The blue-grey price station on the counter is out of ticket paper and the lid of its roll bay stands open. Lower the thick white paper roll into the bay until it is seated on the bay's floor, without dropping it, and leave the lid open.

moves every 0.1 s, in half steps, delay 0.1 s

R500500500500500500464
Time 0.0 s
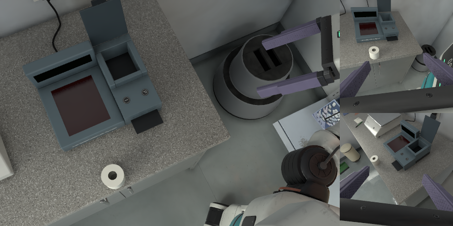C573 R557670324425567499524528593128e646690322 L507686220497558581595475521128e476701125

R489510495501498498500
R472524483503494497500
R450538472505490497500
R434550463506486495500
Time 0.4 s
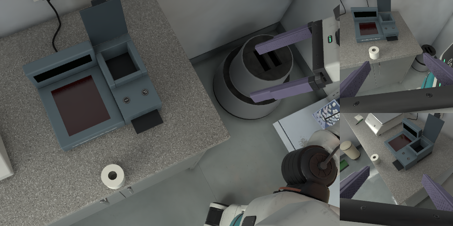C573 R553674321427568498522526594115e645690322 L507686220497558581595475521128e476701125

R425554459506484493500
R420554455508484494500
R420552455508486494500
R420550455508486494500
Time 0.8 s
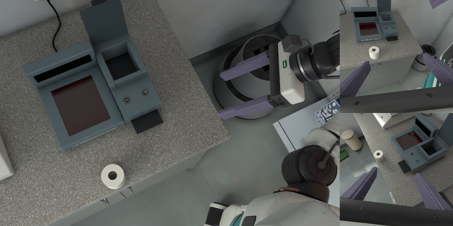C573 R536686312431572493512520597092e639688329 L507686220497558581595475521128e476701125

R420550455506484493500
R420550455506484495500
R418550454507484496500
R418550454508484494500
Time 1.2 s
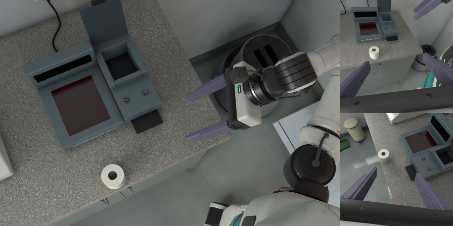C573 R518698302436576489501515599092e620684342 L507686220497558581595475521128e476701125

R419552457508484494500e351536539
R421554457507486496500e370532517
R423556458507486496500e379532501
R422558460508486494500e389534494
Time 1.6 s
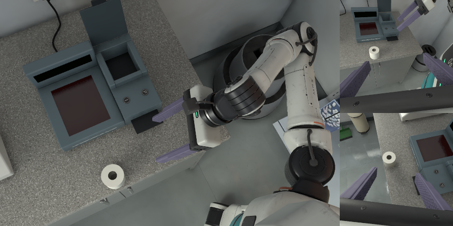C573 R501710292441580486490509599092e587691351 L507686220497558581595475521128e476701125

R426564461508484494500
R429568464508484494500
R433572467508486494500
R438578471507486496500
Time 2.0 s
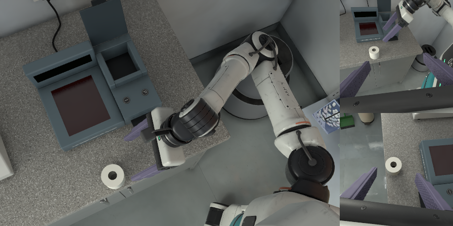C573 R484724283447584484478504597092e564699348 L507686220497558581595475521128e476701125

R447578476506486495500
R460572482506488495500
R472558489505490497500
R481544494502494499500
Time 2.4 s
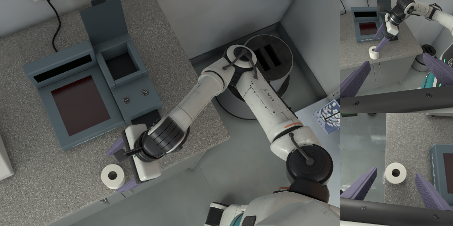C573 R474741278453586483468501595092e554707342 L506686220497558581595475521128e476701125

R490528499502496499500
hold
hold
R500500500
R500500500
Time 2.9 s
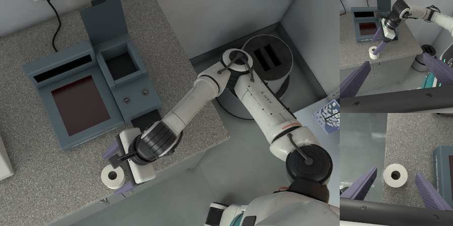C573 R472745277454587483465500594092e552709341 L507686220497558581595475521128e476701125

R500504500
R496514499
R493526496500502500500
R493532496
R496532499498500501500
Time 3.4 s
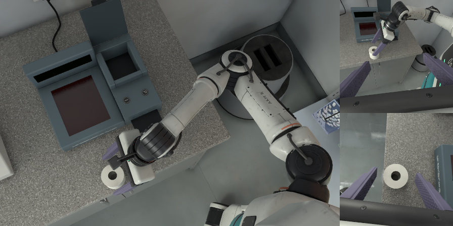C573 R471748277454587484466500594092e552711340 L507686220497558581595475521128e476701125

R498526499
R500518500
hold
R500502500
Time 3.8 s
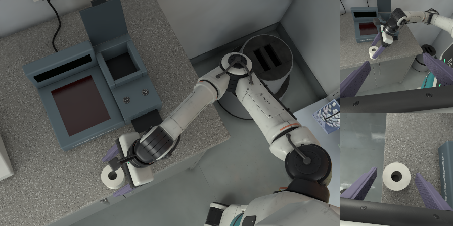C573 R470754277453587483466501594092e553714340 L507686220497558581595475521128e476701125

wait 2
R500500500500500500460
R500500500500500500460
R500500500500500500460
hold
R500500500500500500460
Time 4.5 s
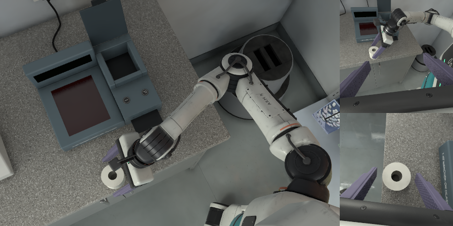C573 R470754277453587483466500594084e554714340 L507686220497558581595475521128e476701125

R501500498500500500460
R500496500500500500490
R500480500500500500490
R501458504500500500490
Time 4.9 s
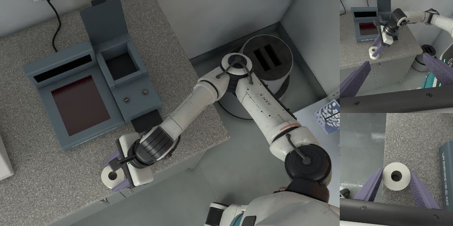C573 R470754277453587483466501594063e553714340 L506686220497558581595475521128e476701125

R500436513
R501422525
R502420542500498500500
R502426557
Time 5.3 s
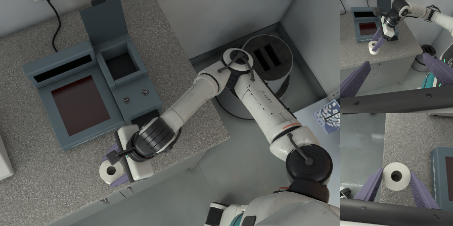C573 R471741280453587483466501594063e552708341 L506686220497558581595475521128e476701125

R502438570502496501500
R503450580
R503460587500498500500
R503466589500498500500
